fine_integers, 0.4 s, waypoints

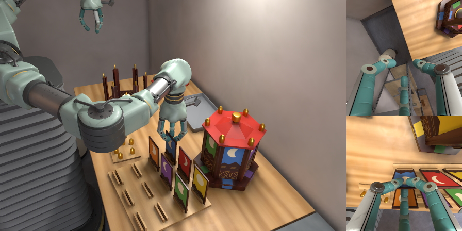R 452 -447 116, 0 0 -100, -56 -83 1, 10, tips 0 -12 147, 11 7 147, -12 7 147. L 451 220 283, 0 0 -100, 0 -100 0, 43, tips 0 30 147, 25 -15 147, -25 -15 147. Base. Camera 60 -1008 713, 46 66 -60, 83 -55 4
45227,-44747,11641,29983,-9176,-49,1014,0,-1241,14685,1145,659,14701,-1166,696,14666,45061,22003,28311,-31400,-13,29,4341,0,3023,14682,2548,-1475,14692,-2549,-1474,14692,0,0,0

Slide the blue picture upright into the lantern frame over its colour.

45242,-44705,10928,30107,-9076,-14,248,0,-891,14640,541,287,14700,-912,498,14630,45039,22039,28313,-31409,-14,12,4362,0,3021,14686,2573,-1502,14702,-2578,-1495,14702,-5,-10,-1
